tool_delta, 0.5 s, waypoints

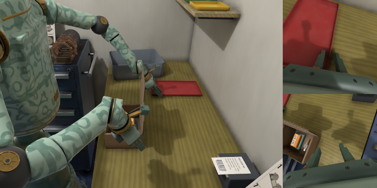R -2 560 601, 35 86 36, 57 11 -81, 58. L 126 687 1137, 63 77 1, 4 -1 -100, 30. Base. Camera 1507, 2 52 85, 100 -3 0

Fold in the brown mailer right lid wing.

R536521509530513458508 L530526425471504528500 B500500500
